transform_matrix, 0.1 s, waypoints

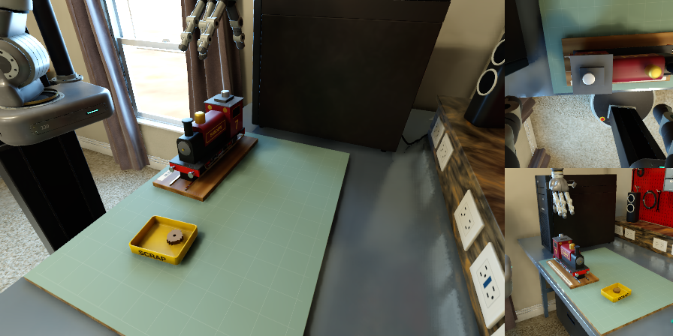R 444 355 332, 0 0 -100, 4 -100 0, 152, tips 0 -91 176, 30 125 157, 0 88 179, -30 124 158. Base. Camera 938 -273 456, -44 71 -55, 84 54 2
matrix: 0.999 0.045 -0.002 0.444 0.045 -0.999 0.000 0.355 -0.002 0.000 -1.000 0.332; gripper: 0.152; thumb: 0.000 -0.091 0.176; index: 0.030 0.125 0.157; middle: 0.000 0.088 0.179; ring: -0.030 0.124 0.158
base: 0.000 0.000 0.000

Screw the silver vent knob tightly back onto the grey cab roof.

matrix: 0.993 0.116 -0.004 0.445 0.116 -0.993 0.000 0.355 -0.004 0.000 -1.000 0.337; thumb: 0.000 -0.093 0.176; index: 0.030 0.123 0.158; middle: 0.000 0.091 0.178; ring: -0.030 0.123 0.158
